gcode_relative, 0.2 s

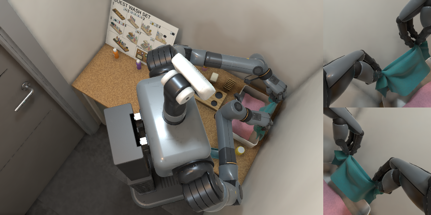R 510 7 203, 37 -19 -91, 82 -40 41, 0, tips 9 40 122, 24 52 124, 6 59 127, -13 49 121. L 618 109 201, 23 -33 -91, -53 75 -40, 0, tips 22 -44 122, 25 -59 126, 6 -52 123, -13 -49 121. Base. Camera -51 -244 1408, 9 35 -93, 97 -25 0

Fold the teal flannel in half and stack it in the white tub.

T1 G91 G1 X11.4 Y-9.8 Z-2.8 A-2.3 B-4.9 C-0.8 S0.0
T2 G91 G1 X11.8 Y-10.2 Z-3.5 A-4.4 B-3.3 C0.1 S0.0
